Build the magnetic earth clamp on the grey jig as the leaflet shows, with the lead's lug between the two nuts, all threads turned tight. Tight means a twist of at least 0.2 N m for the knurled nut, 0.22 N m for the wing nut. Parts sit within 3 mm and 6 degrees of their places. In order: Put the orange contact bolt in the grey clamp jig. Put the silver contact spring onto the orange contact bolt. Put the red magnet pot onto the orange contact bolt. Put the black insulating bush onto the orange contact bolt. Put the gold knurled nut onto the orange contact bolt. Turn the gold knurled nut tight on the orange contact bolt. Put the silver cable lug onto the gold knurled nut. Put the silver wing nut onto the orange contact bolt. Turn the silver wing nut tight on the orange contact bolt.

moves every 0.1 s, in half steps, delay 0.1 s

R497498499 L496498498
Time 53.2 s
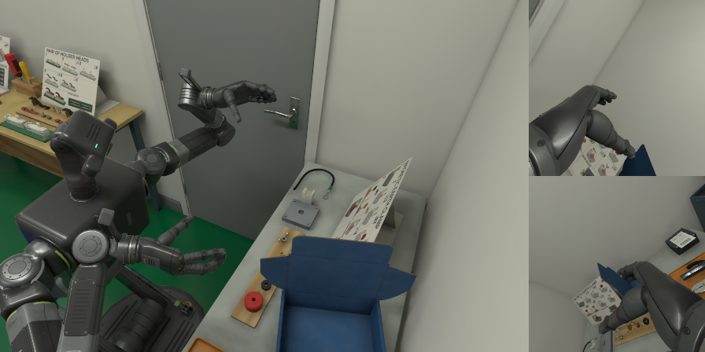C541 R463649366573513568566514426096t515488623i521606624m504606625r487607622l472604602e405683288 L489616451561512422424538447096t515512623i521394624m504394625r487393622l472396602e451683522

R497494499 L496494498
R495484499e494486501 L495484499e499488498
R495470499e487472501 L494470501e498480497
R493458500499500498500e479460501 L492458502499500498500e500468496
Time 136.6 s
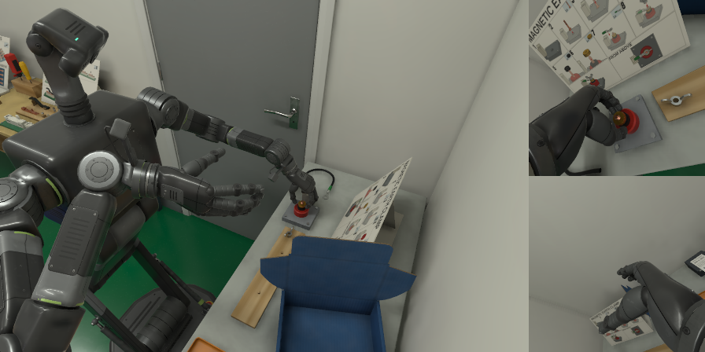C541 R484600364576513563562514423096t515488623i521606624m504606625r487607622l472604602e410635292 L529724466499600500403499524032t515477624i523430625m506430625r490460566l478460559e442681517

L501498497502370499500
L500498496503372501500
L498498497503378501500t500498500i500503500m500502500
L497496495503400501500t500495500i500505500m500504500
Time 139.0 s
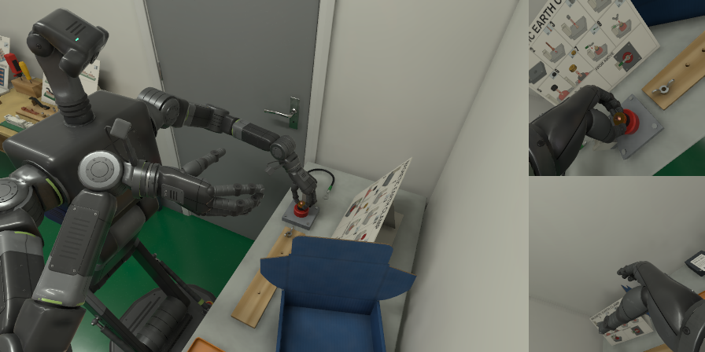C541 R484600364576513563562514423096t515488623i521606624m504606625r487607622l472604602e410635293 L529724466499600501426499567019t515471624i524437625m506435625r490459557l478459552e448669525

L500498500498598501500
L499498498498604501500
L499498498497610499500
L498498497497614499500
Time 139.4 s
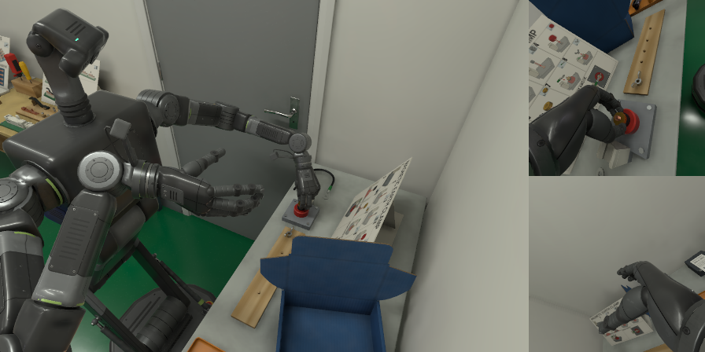C541 R484600364576513563562514423096t515488623i521606624m504606625r487607622l472604602e410635292 L529724466499600501482499598019t515470624i524436625m506435625r490458556l478458551e459667520

L498498497500614500500
L498498497500616500500
L498498497500612500500t500491498i500504499r500499500
L497496499500592500500t500496499i500502499m500502499
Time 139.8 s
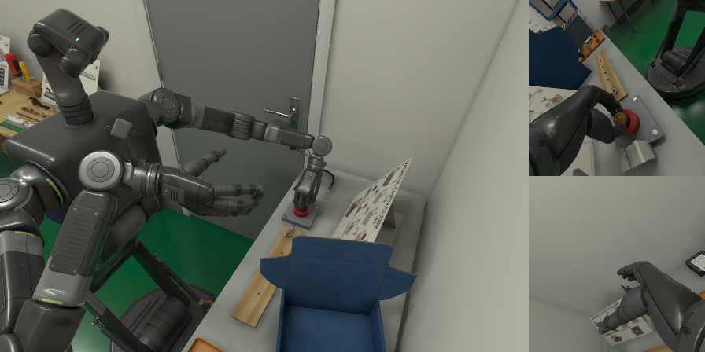C541 R484601364576514563562514423096t515488623i521606624m504606625r487607622l472604602e410635293 L530724466500600500556500583019t515471624i523437625m506436625r490458556l478459551e474667505

L497496499502566499500t500501500i500499500m500499500r500501500
L497498499502518499500r500501500
L497500499502472499500t499502500i500498500m500498500e490500518
L497500502502426499500t499502500i500497500m500497500
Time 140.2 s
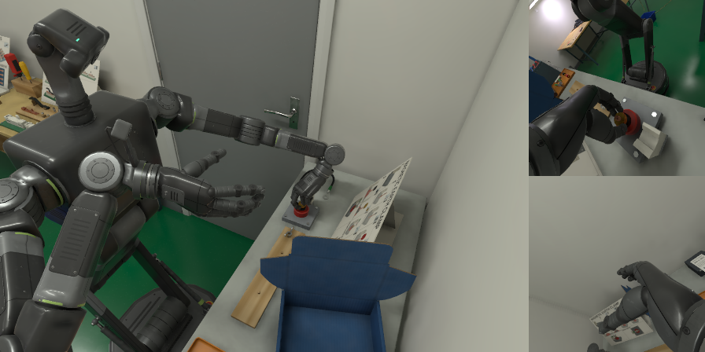C541 R485601363576513563562514423096t515488623i521606624m504606625r487607622l472604602e410635292 L530724465500600500586501550022t516473624i524436625m506435625r490458556l478459551e481665496

L497500502502396499500t499504500i500496500m500496500
L497498502500378500500
L498496501500374500500t500502500i500497500m500498500r500500501l500500501
L497496499500376500500r500500503l500501503e416486594
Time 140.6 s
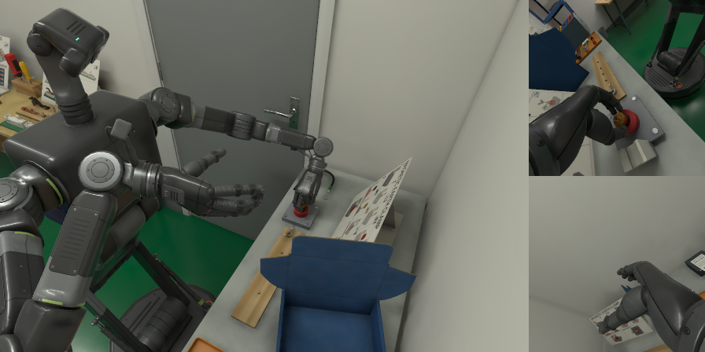C541 R484601364576514563562514423096t515488623i521606624m504606625r487607622l472604602e410635292 L530725466500600501542500591030t515476624i524432625m506431625r490458556l478459551e471667509

L499496498499378498500r500501504l501503504
L499496498499386498500r500501507l501502505e434470569
L498494497499394498500l501500503e436504538
L497496495499400498500r500500504l500500502e427560499
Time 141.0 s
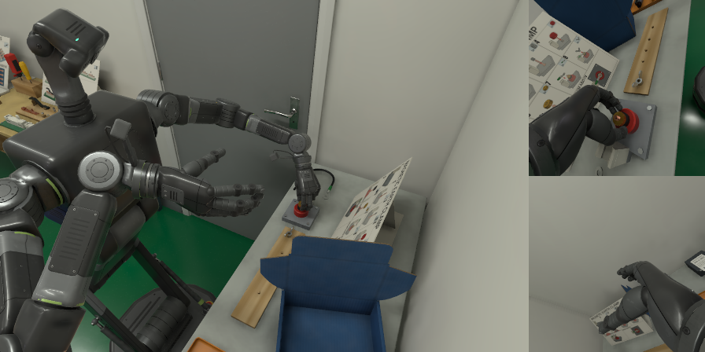C541 R484601364576513563562514423096t515488623i521606624m504606625r487607622l472604602e410635292 L529725466499600501471499596032t515477624i524430625m506430625r490459560l478461554e456664524

L498498497501398497500r500500502l500500502e427590471
L498498501502398499500r500500502
L500496500502392499500l501500502e459590434
L500498500502384499500
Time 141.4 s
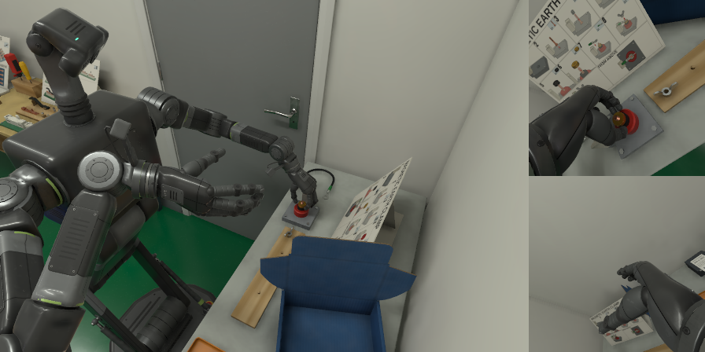C541 R484600364576513563562514423096t515488623i521606624m504606625r487607622l472604602e410635292 L529724465499600500417499555032t515477624i524430625m506430625r490460565l478461558e444677521

L502498499502374499500
L499498498504372500500
L500496496503372501500
L498498497503372501500i500501500
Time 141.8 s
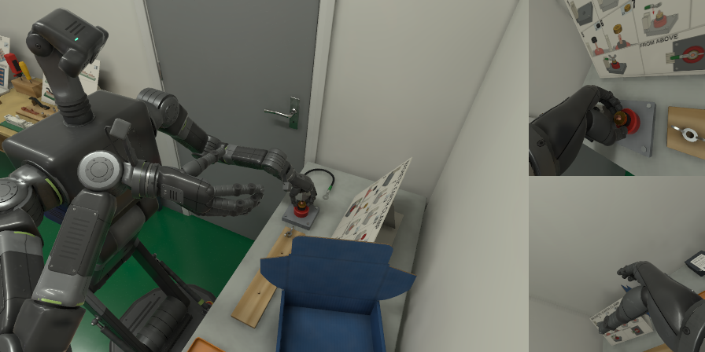C541 R484600364576513563562514423096t515488623i521606624m504606625r487607622l472604602e410635293 L529724466500600499405499469032t515477624i524430625m506430625r490459566l479461559e441694501

L498496497503390501500t500495500i500505500m500505500e548518384
L497498495504420502500i500505500
L498496497503454501500i500505500m500505500
L497498499501480502500t500496500i500505500m500505500
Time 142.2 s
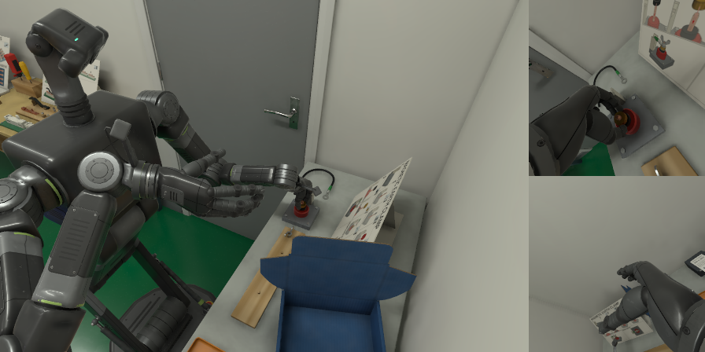C541 R484600363576513563562514423096t515488623i521606624m504606625r487607622l472604602e410635293 L529724466500600499450500413024t515473624i524434625m506434625r490459566l479461559e449699479

Lt500501500i500501500m500505500
Lt500498499i499502499m500501499
Lt500492498i499503499m500501499r500500498l500500499
Lt501490498i499504499m500502499r500500497l500500497
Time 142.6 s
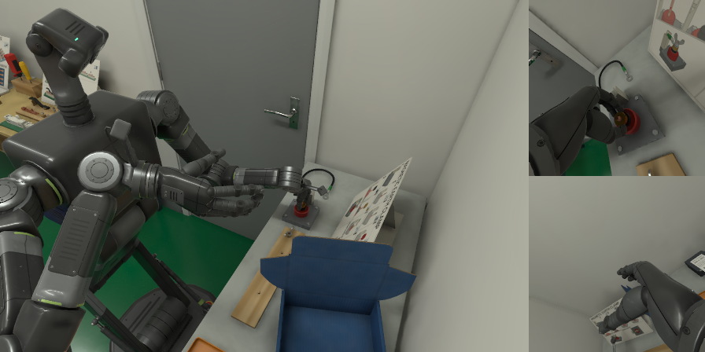C541 R484601364576513563562514423096t515488623i521606624m504606625r487607622l472604602e410635293 L529724466499600500458500409022t515474624i524436626m506437626r490459566l479461559e451699476

L499498498t501492498m500503499
Li500505499r500500497l501499497
Lr500500497
Lr500500497l501499498
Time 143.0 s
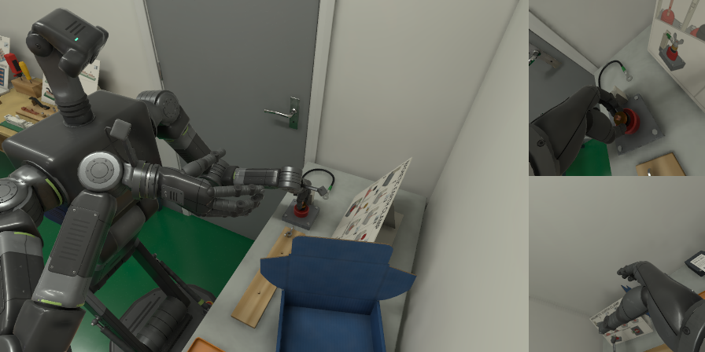C541 R484601363576513563562514423096t515488623i521606624m504606625r487607622l472604602e410635293 L529724465499600500458500409020t515471624i524435626m506436625r490460563l479461556e451699476

L497498499500512500500r500500497l500500498
L497498499500534500500
L498498501500564500500m500504499r500499497l500500498
L499498503499590498500e460488598
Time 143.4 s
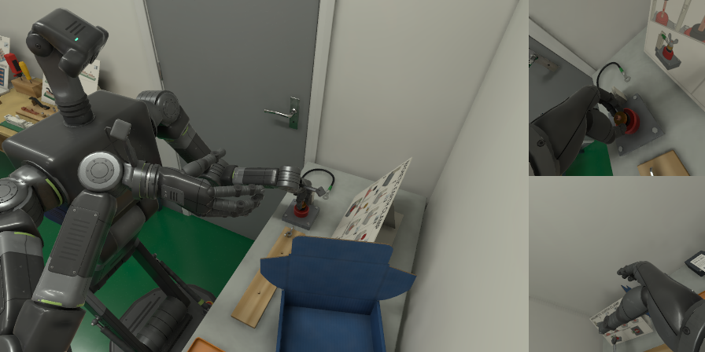C541 R484601363576513563562514423096t515488623i521606624m504606625r487607622l472604602e410635293 L529724465499600500454500411020t515471624i524436626m506436625r490460560l479460554e450699478

L498498501499606498500
L498498501498612501500t500492499r500499499l500499499
L497498499498614501500t499491498i499506498
L497498499497614499500t499490498m500504498r499499499
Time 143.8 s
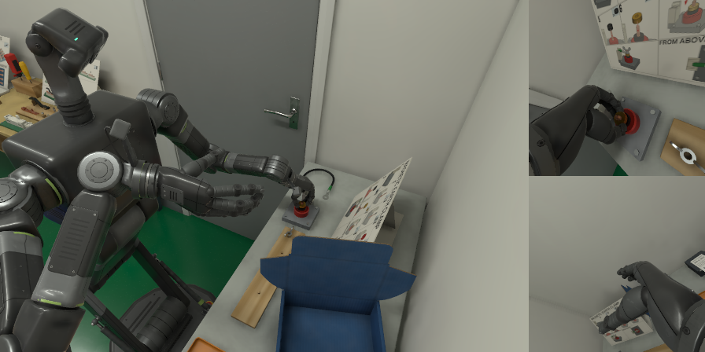C541 R484600364576513563562514423096t515488623i521606624m504606625r487607622l472604602e410635293 L529724466499600501407499463020t516471624i524436626m506437625r490459557l479460552e442695498

L497498499497614499500t500489497i499507498r499499499l500499499
L497498499498614501500
L499498498498608501500r500499499
L500498500497604499500t501490497
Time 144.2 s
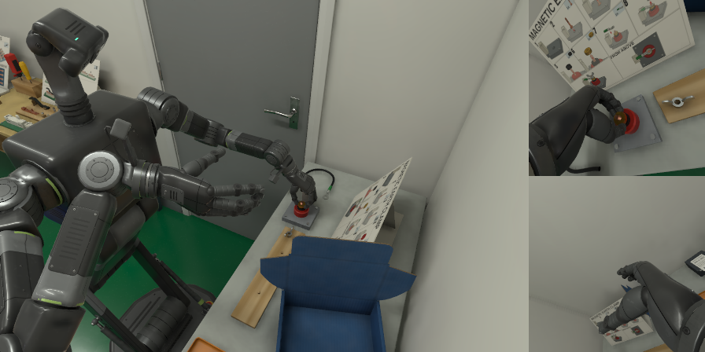C541 R484600364576513563562514423096t515488623i521606624m504606625r487607622l472604602e410635293 L529724466499600501408499539019t515471624i524436625m507436625r490457556l478458551e443679519

L500498500497600499500
L500498500498600501500
L499498498498602501500
L499498498498606501500
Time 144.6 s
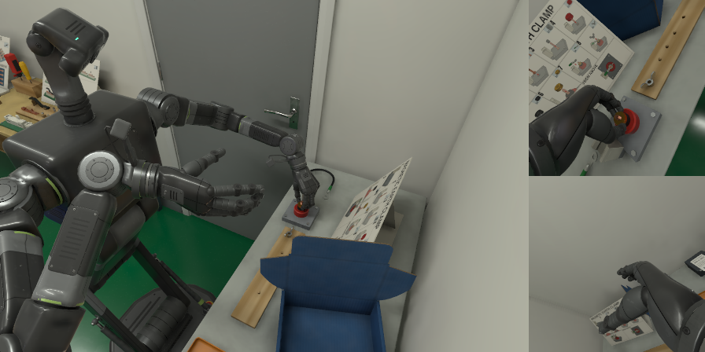C541 R484600364576513563562514423096t515488623i521606624m504606625r487607622l472604602e409635292 L529724466499600501454499589019t515471624i524436625m507437625r490457556l478458551e453668523

L496498498497612499500
L496498498497614499500t500492498i498506498
L496498498500616500500t500494499i499505499m500503499
L498498497500614500500t500493498
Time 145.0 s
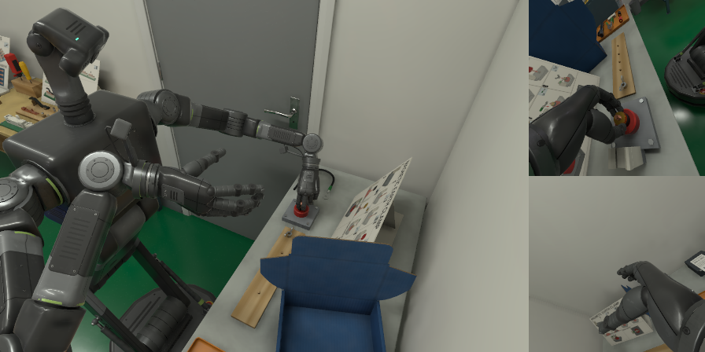C541 R484601364576514563562514423096t515488623i521606624m504606625r487607622l472604602e410635292 L530724466500600500526500597019t515471624i524436625m507437625r490457556l478458551e467669512

L496496498500608500500t500494499i500504499m500502499
L497496499500584500500t500498500i500501500m500501500
L497496499502554499500t500500499i500499500m500499500
L498498501502504499500t500501500i500498500m500498500
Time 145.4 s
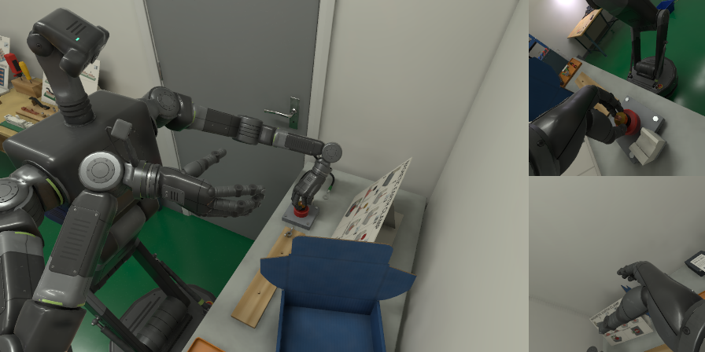C541 R485601363576514563562514423096t515488623i521606624m504606625r487607622l472604602e410635292 L530724465500600499582501557021t516472624i524436626m507437625r490457556l478458551e480666497

L497498502502458499500t500501500i499498500m500497500e483504531
L497498502500414500500t500502500i499497500m500497500
L496498500500390500500t500503500i500497500m500496500
L497498502500376500500
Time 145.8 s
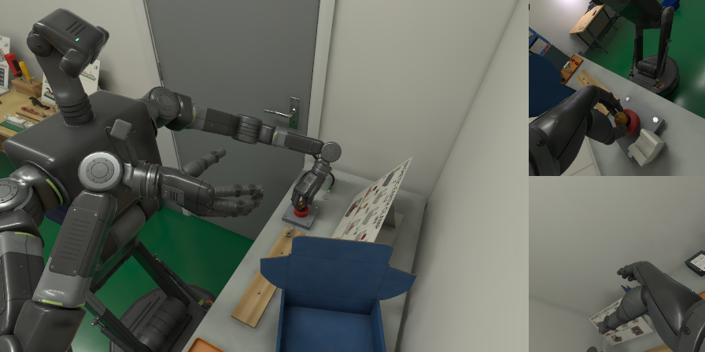C541 R484601364576513563562514423096t515488623i521606624m504606625r487607622l472604602e410635293 L530724466500600500570500571025t515474624i523433626m507434625r490457556l478458551e478666501

L498496501500374500500i500498500m500497500r500501502l500501501
L499496498500376500500r500500504l501502505
L499496498499382498500r500501504l500501504e426474579
L498496497501390497500r500502506l501502504e436476561
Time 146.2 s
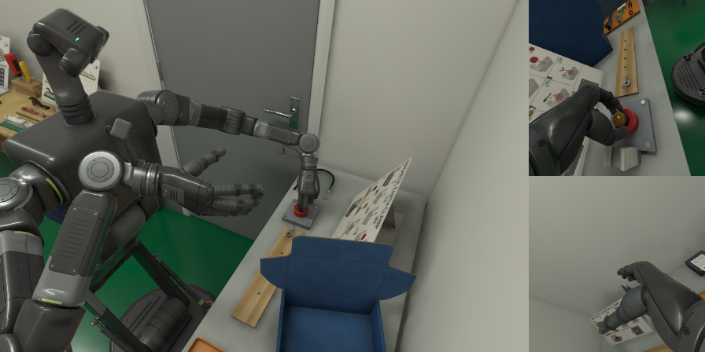C541 R484600364576513563562514423096t515488623i521606624m504606625r487607622l472604602e410635292 L529725466499600501495499600031t515476624i524430626m507431625r490458558l478459552e461668518

L497496495499398498500r500502505l500501504e436516529
L498496497499402498500r500500503l501501504e434552499
L499498498499402498500r500500502
L500496500502400499500r500500502e454570465
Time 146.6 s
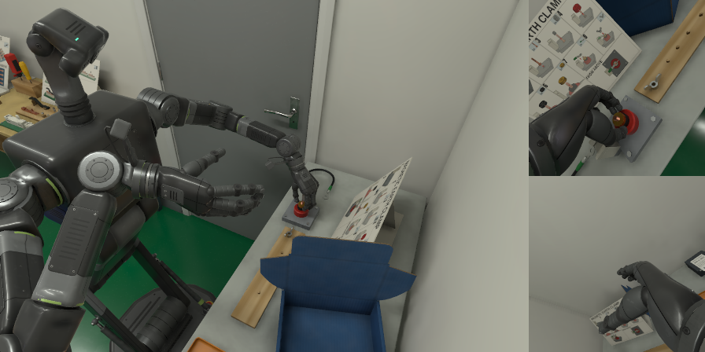C541 R484600364576513563562514423096t515488623i521606624m504606625r487607622l472604602e409635292 L529725465499600500437499578031t515476624i524430626m507430625r490459564l478461557e449669525

L499498498502392499500l500500501
L499498498502382499500
L501498497502376499500
L499498498503372501500
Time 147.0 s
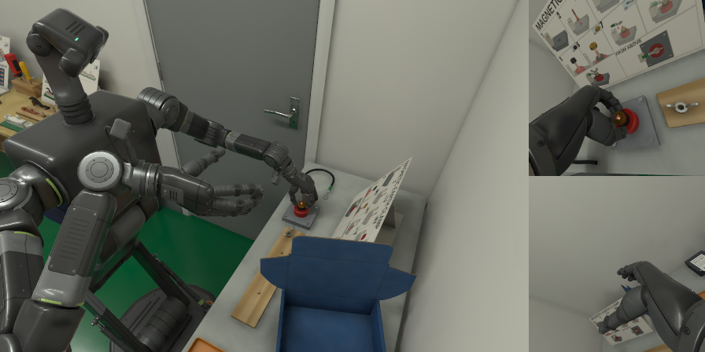C541 R484600364576513563562514423096t515488623i521606624m504606625r487607622l472604602e410635292 L529724466499600499400499509031t515477624i524430626m507430625r490459566l479461559e441685514

L499498498503374501500
L498498497503372501500i500502499
L499498494503394501500t500496500i500506499m500504500
L499498494503422501500i500505500
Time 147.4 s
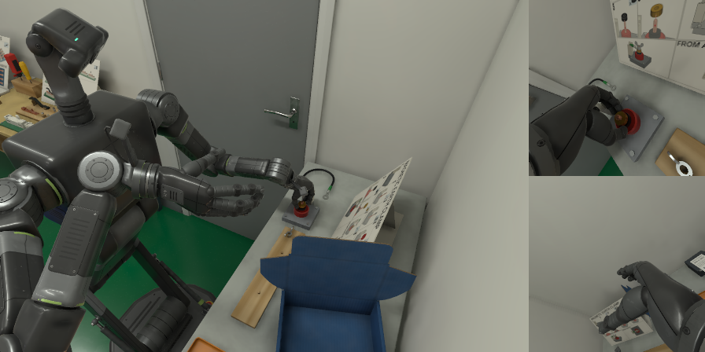C541 R484600364576513563562514423096t515488623i521606624m504606625r487607622l472604602e410635293 L529724466500600499428500431031t515477624i523431625m507430625r490459566l479461560e446698489

L498498497501456502500t500496500i500504500m500504500
L497498499501480502500t500496500i500499500m500504500
L497498499501496502500m500504500
Lt500499500i500502500m499500500
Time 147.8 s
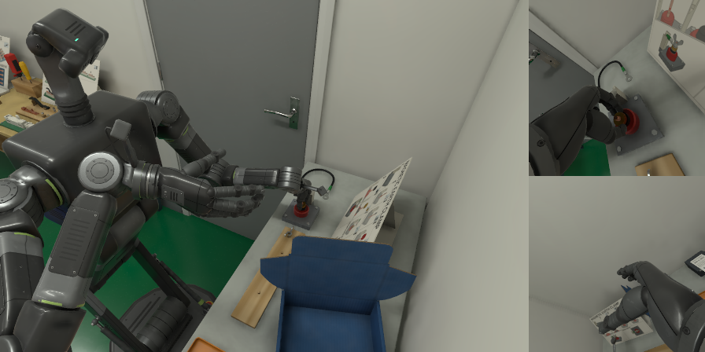C541 R484601363576513563562514423096t515488623i521606624m504606625r487607622l472604602e410635293 L530724466500600500458500409023t515472624i524435625m507434625r490459566l479461560e451699477

Lt500495499i500505500m499502499r500500498l500500499
L497498499500508500500t500496499i500504500r500500497l501500497
L497498499500526500500t500496499e490498531
L498498501500550500500t500495499i499503499m500503499r500500497l501499497
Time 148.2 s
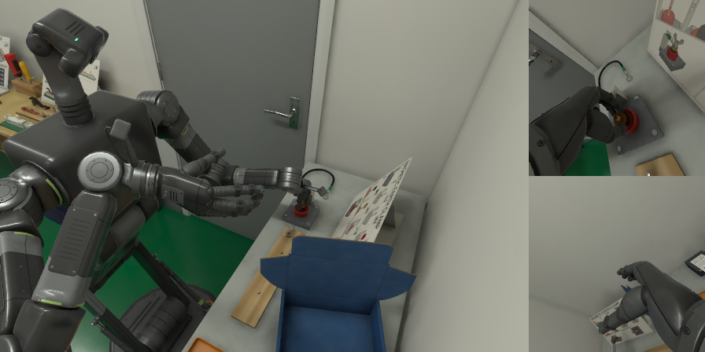C541 R484601363576513563562514423096t515488623i521606624m504606625r487607622l472604602e410635293 L529724465500600500457500410021t515471624i524436626m506435625r490459564l479461558e451699477

L498498501500580500500t500494499r500500497
L498498501498602501500l500500498
L497498502498610501500t499492498i499505499m500505499r500500497l500500498e463462622
L497498502497612499500t499491497i499506498m500506498l500499498
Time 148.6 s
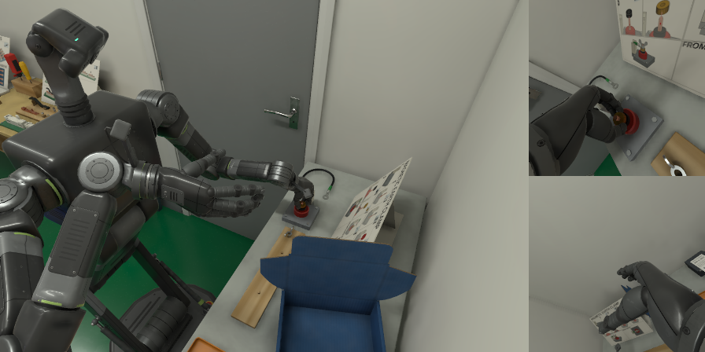C541 R484601363576513563562514423096t515488623i521606624m504606625r487607622l472604602e410635293 L530724465499600501420500440020t516471624i524436626m506435625r490459561l479460555e445697491

L498498501497614499500t498490497r500499497l500499498
L498498501497614499500l500499498
L498498501499616498500r500499498
L499498498497612499500l500499499
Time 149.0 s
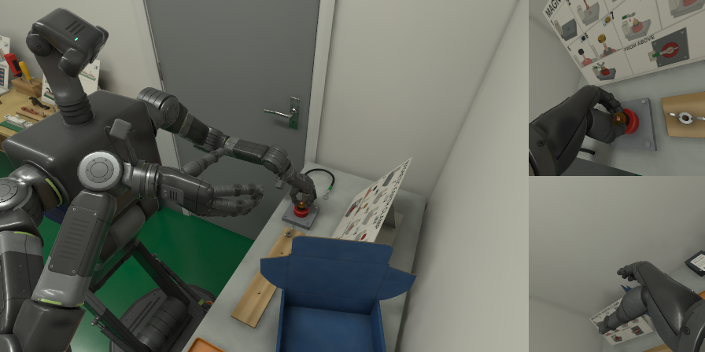C541 R484600364576513563562514423096t515488623i521606624m504606625r487607622l472604602e410635293 L529725466499600500401499512019t516470624i523437625m506436625r490459558l478459552e442685514

L500496500498604501500e546416550
L500496500498596501500r499499499l500499499
L500498500497596499500
L500498500497598499500
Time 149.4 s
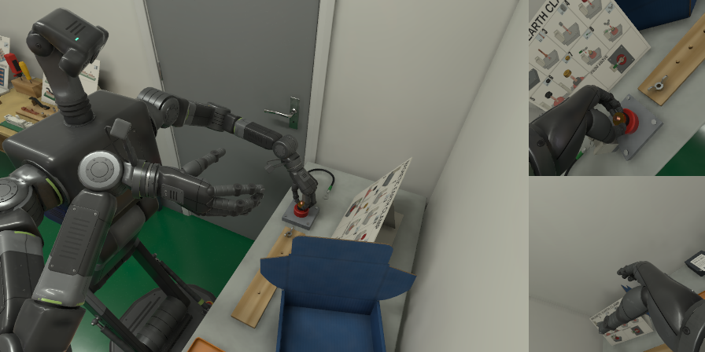C541 R484601364576514563562514423096t515488623i521606624m504606625r487607622l472604602e410635293 L529725466499600501433499575019t516470624i523437625m506436625r490458557l478458551e450668525

L500498500498602501500
L499498498498608501500t498492498i500504499
L499498498498612501500t498494498m501504499
L500498496499614498500t498493498
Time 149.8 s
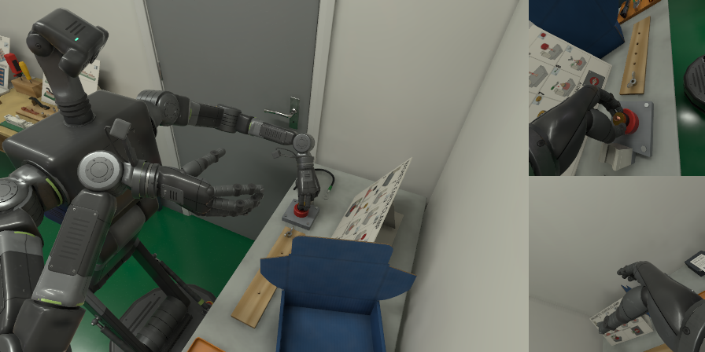C541 R484600364576513563562514423096t515488623i521606624m504606625r487607622l472604602e410635292 L529725466499600501495499600019t516470624i523437625m506436625r489457556l478458551e461668518

L498496497499616498500t499491498e581486417
L498496497500616500500t499489497m500505498
L499496498500600500500t499495499i500502500m500502499
L498498497500574500500t500501500i500499500m500501500
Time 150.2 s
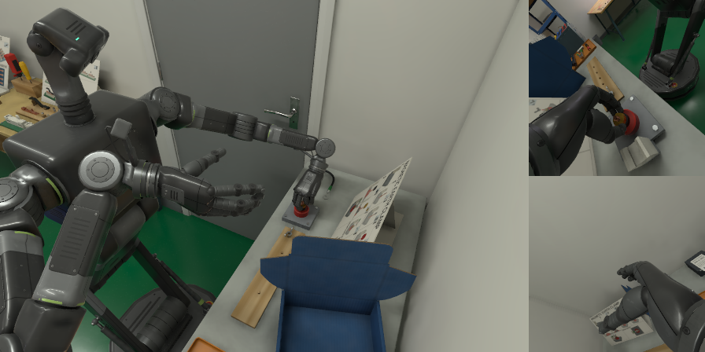C541 R484600364576514563562514423096t515488623i521606624m504606625r487607622l472604602e410635292 L529725466500600500566501575019t515471624i524438625m507436625r489457556l478458551e477666502

L497498499502534499500m500499500
L497498499502486499500t499502500i500498500m500498500
L497498499502440499500t499502500i500498500m500497500
L497500502502404499500t499502500i500497500m500497500
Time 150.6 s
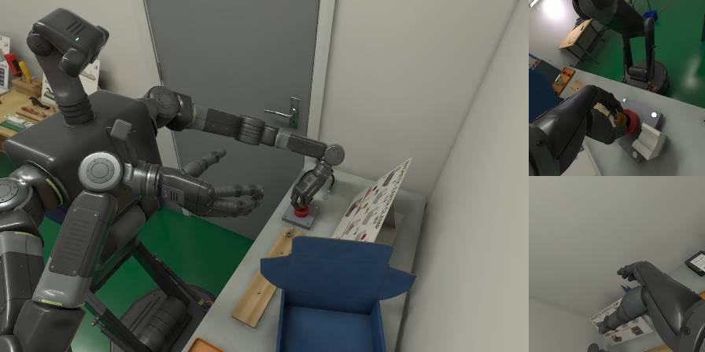C541 R484601363576513563562514423096t515488623i521606624m504606625r487607622l472604602e410635292 L530724466500600500584501554023t516473624i524436625m507435625r489457556l478458551e481665497

L497500502502382499500t500503500i500497500m500497500e429510593
L498498501502374499500
L497496499500376500500t500501500i500497500r500501502l500501502
L497496499499378498500m500499500r500501504l500501503
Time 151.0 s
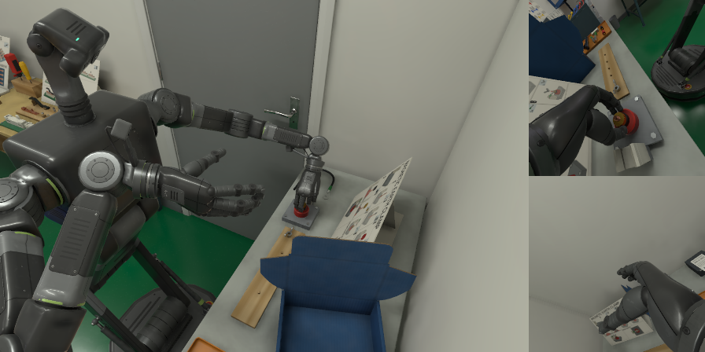C541 R484601364576514563562514423096t515488623i521606624m504606625r487607622l472604602e410635292 L530725466499600501527499596029t515476624i524433625m507431625r489457556l478458551e468667512

L497496499499384498500i500498500r501503505l501502506
L498496497499392498500r500501506l501501503e436490549
L499496494499398498500e432544510
L498498497501398497500i500499500r500499503l500500502e427586478
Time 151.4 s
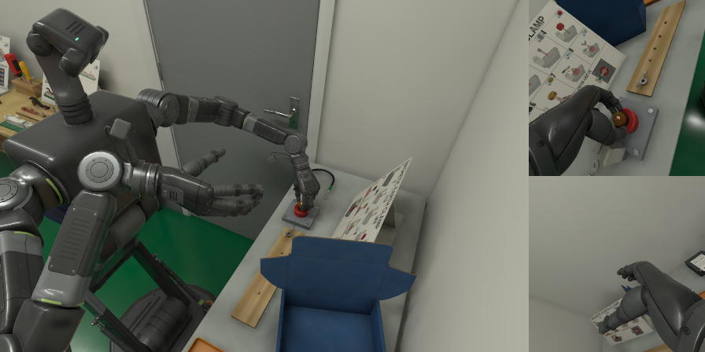C541 R484600364576513563562514423096t515488623i521606624m504606625r487607622l472604602e409635292 L529725466499600501452499588031t515477624i524430625m507430625r490460562l478460556e455663525

L498498501501396497500r500500502e435594457
L499498503502394499500r500500502
L500498500502386499500l500500501
L501498497502378499500
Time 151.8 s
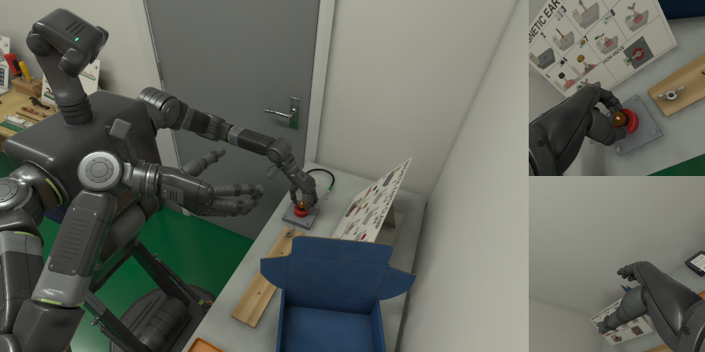C541 R484600364576513563562514423096t515488623i521606624m504606625r487607622l472604602e410635292 L529725466499600500407499536032t515477624i524430625m507430625r490460565l478460558e442680519

L501496497502372499500l501500501
L501496497503372501500
L498498497504372502500
L497498495503384501500t500496500i500504500m500504500l500501501
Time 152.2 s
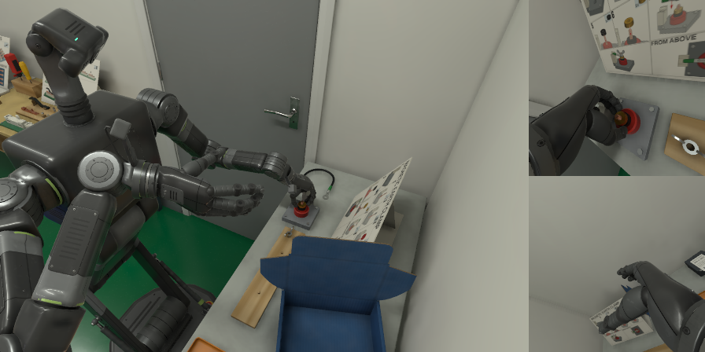C541 R484600364576513563562514423096t515488623i521606624m504606625r487607622l472604602e410635293 L529725466500600499411500455032t515477624i524430625m507430625r490460566l479460559e442696496

L496498493503410501500t500495500m500505500
L497498495503444501500i500505500m500505500
L498498497501472502500t500496500i500505500m500505500
Lt500496500i500505500m500505500
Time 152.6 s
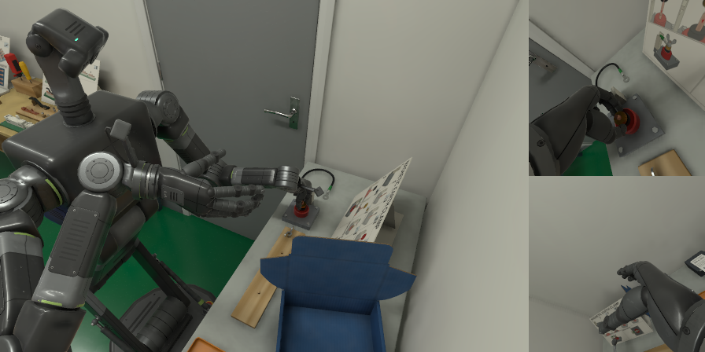C541 R484601363576513563562514423096t515488623i521606624m504606625r487607622l472604602e410635293 L529725466501600500451500413024t515473624i524433625m507434625r490460566l478461560e449699476

Lt500499500i499500500m500501500
Lt501494498i499501499m499502499r500500499l501500499
L499498498501502502500t501489497i499503499m499503498r500500497l501500497
L500498500500518500500t501489497i499505499m499505498
